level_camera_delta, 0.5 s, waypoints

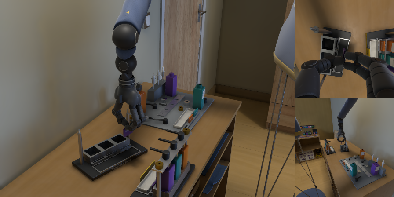R -70 693 1192, 2 100 -1, 78 -2 -63, 0, tips 0 -12 159, 15 8 160, -15 8 160. Base. Camera 841, 0 43 90, 100 -1 0

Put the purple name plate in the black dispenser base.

R480550537500514500501t500506497i500495498m500495498 B500500500
